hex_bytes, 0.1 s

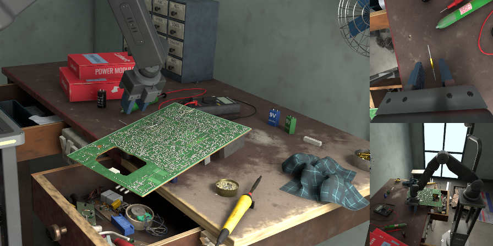R -105 423 1217, -30 87 38, 79 0 61, 34. Camera 489, 2 36 93, 100 -6 0

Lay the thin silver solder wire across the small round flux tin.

7F080B82C8037DB7E9A49
